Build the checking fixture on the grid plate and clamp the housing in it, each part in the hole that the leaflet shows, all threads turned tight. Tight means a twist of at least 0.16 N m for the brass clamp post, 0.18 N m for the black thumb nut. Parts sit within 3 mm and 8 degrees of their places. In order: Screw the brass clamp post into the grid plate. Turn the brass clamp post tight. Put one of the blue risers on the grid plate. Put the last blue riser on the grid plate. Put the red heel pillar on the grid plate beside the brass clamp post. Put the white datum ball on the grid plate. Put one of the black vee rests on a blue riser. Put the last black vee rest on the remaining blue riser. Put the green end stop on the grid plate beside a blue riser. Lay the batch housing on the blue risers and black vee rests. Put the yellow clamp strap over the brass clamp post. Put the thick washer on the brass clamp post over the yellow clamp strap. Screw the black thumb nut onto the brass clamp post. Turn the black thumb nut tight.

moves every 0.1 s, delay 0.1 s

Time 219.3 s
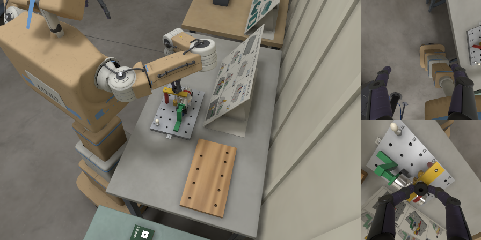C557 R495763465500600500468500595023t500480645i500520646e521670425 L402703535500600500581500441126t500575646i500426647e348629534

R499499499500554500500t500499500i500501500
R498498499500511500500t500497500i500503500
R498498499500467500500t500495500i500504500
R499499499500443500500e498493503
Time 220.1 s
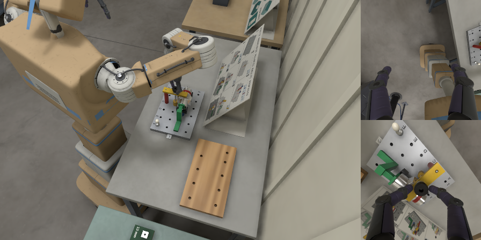C557 R495763465500600500445500584034t500475646i500525646e520667426 L402703535500600500581500441126t500575646i500426647e348629534

R499499499500438500500
R499499499500438500500
R499498499500437500500e498493502
R499498499500439500500
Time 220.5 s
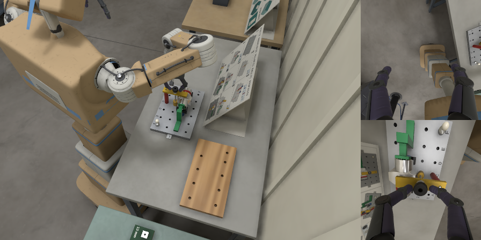C557 R495763465500600500400500509035t500474646i500526646e520666426 L402703535500600500581500441126t500575646i500426647e348629534

R499499499500439500500
R499499499500439500500e497493504
R499499499500440500500
R499498500500439500500
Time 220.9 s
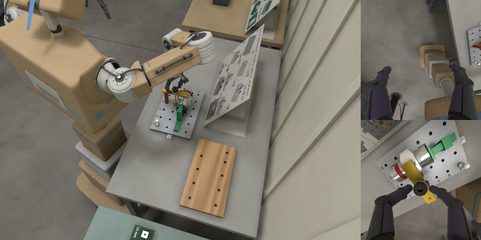C557 R495763465500600500431500428035t500474646i500526646e519663427 L402702535500600500581500441126t500575646i500426647e348629534

R500498499500439500500
R499499499501439500500
R499499499501439500500e501504499
R499498499500438500500
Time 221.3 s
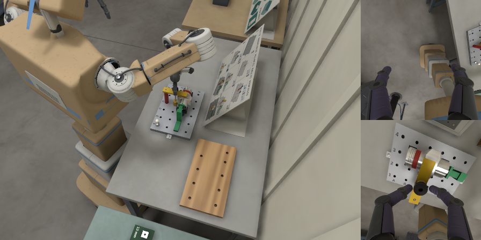C557 R495763465500600500513500401035t500474646i500526646e518661428 L402703535500600500581500441126t500575646i500426647e348629534

R500499499500440500500
R499499499500440500500e500503501
R499498499500438500500t500504500i500495500
R499498499500438500500
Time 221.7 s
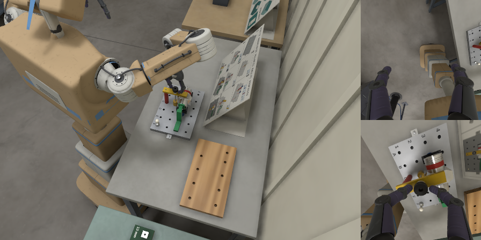C557 R495763465499600500585500448035t500474646i500526646e518661428 L402703535500600500581500441126t500575646i500426647e348629534

R499499499501442500500t500504500i500495500
R499499499501463500500t500504500i500499500
R499498499500487500500t500504500i500501500
Rt500508497i500486495
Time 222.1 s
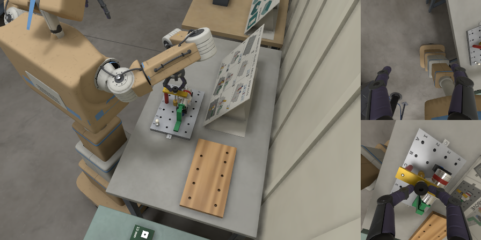C557 R495763465500600500598500521027t500478646i500522647e518660428 L402703535500600500581500441126t500575646i500426647e348629534

Rt500516493i500472488
R500499499500504500500t500520491i500466484
R499499499500525500500i500469486
R499499499500547500500
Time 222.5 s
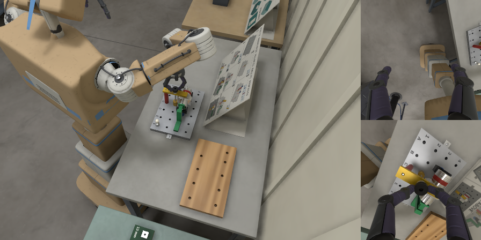C557 R495763465499600500598501521023t500480645i500520646e518660428 L402703535500600500581500441126t500575646i500426647e348629534

R499498499500559500500i500471487
R499498499500561500500t500519492i500472487e501506500
R499499499500561499500t500518493i500472488
R499499499500560499500i500473488
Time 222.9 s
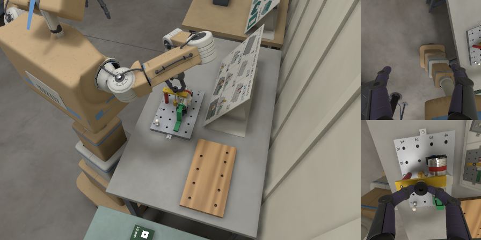C557 R495763465499600500584501446023t500480645i500520646e519663427 L402702535500600500581500441126t500575646i500426647e348629534

R499499499500561500500
R499499499500562500500
R499499499500562500500e500504501
R499498498500562500500
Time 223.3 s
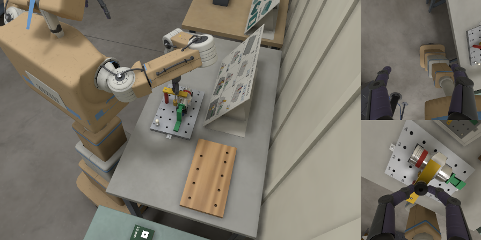C557 R495763465500600500512500401023t500480645i500520646e520666426 L402703535500600500581500441126t500575646i500426647e348629534

R499498498500561500500t500517493i500474489
R499499499500560500500
R499499499500561500500
R499499498500561500500i500475490e500504500
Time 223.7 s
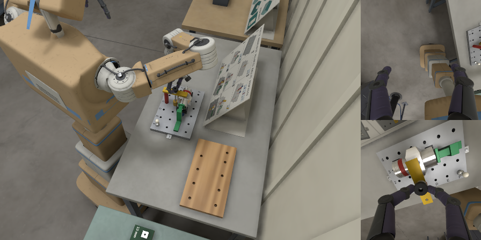C557 R495763465500600500429500430023t500480646i500519646e521669425 L402703535500600500581500441126t500575646i500426647e348629534

R499499498500562500500
R499499499500562500500e499504502
R499499499500561500500e498498504
R499499498500561500500
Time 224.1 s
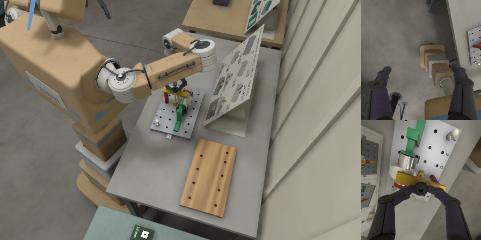C557 R495763465500600500401500511023t500480645i500519646e521670425 L402702535500600500581500441126t500575646i500426647e348630534

R498499498500562500500
R498499499500561501500t500516493i500476490e499499502
R499499499500562501500e498495503
R499499499500563500500t500512496i500482494
